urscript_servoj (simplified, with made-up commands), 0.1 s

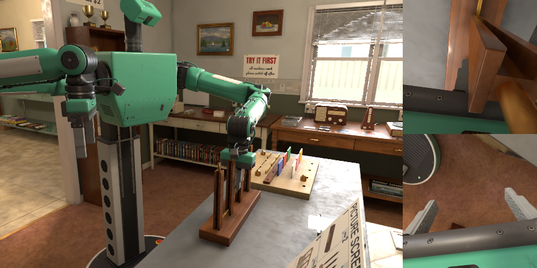R joints 103 81 -93 123 -83 97 -12, 437 -412 320, 0 0 -100, 82 -58 0, 110. L joints 77 20 -93 89 79 -82 -4, 592 29 115, -1 -1 -100, -96 -29 1, 5. Torso joints 723. Base. Camera 1106 -704 527, -66 71 -25, 73 68 1
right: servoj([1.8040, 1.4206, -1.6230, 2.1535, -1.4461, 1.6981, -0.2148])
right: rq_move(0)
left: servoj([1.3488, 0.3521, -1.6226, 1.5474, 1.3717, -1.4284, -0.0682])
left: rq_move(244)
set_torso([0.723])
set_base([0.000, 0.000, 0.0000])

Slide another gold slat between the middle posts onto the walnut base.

left: servoj([1.3431, 0.3517, -1.6248, 1.5455, 1.3668, -1.4251, -0.0683])
left: rq_move(209)
set_base([0.000, 0.000, 0.0001])
